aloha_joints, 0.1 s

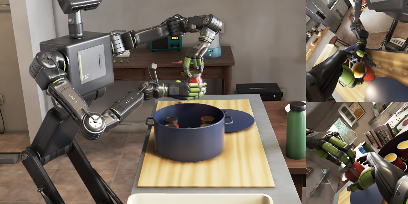R joints 46 2 -71 98 -18 -42 144, 467 247 1026, 16 98 -11, 99 -15 4, 86, tips 15 -4 124, 21 97 125, 4 97 125, -12 98 121, -28 96 106. L joints 107 53 -95 81 132 -89 -71, 466 250 1079, -1 4 -100, 23 97 4, 50, tips 12 -14 124, 24 -79 125, 7 -79 125, -10 -43 56, -22 -42 50. Torso joints 412. Base. Camera 1488 -1437 1634, -56 76 -33, 81 58 -5
[1.865, 0.918, -1.665, 1.418, 2.310, -1.561, -1.242, 0.52, 0.012, -0.014, 0.124, 0.024, -0.079, 0.125, 0.007, -0.079, 0.125, -0.010, -0.043, 0.056, -0.022, -0.042, 0.050, 0.811, 0.035, -1.247, 1.708, -0.306, -0.741, 2.505, 0.90, 0.015, -0.004, 0.124, 0.021, 0.097, 0.125, 0.004, 0.097, 0.125, -0.012, 0.098, 0.121, -0.028, 0.096, 0.106, 0.412, 0.000, 0.000, 0.000]

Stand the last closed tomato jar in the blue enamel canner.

[1.898, 0.917, -1.707, 1.425, 2.329, -1.536, -1.228, 0.37, 0.018, -0.051, 0.114, 0.021, -0.061, 0.121, 0.006, -0.061, 0.120, -0.010, -0.042, 0.056, -0.022, -0.042, 0.051, 0.767, 0.152, -1.227, 1.875, -0.336, -0.840, 2.512, 0.90, 0.015, -0.005, 0.124, 0.021, 0.098, 0.125, 0.004, 0.098, 0.125, -0.012, 0.099, 0.121, -0.028, 0.096, 0.106, 0.411, 0.000, 0.000, 0.000]
